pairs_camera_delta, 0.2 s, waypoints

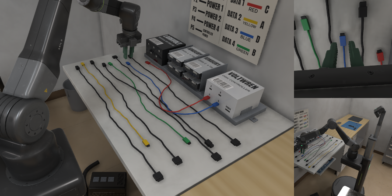R -94 -213 1172, -10 71 70, 84 -31 44, 22. Base. Camera 575, 1 -80 -59

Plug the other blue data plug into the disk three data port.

position x=-1 y=+16 z=+12 rotation rx=-0.1 ry=+0.5 rz=+0.2 | base forward=+0 left=+0 turn_left=+0.0
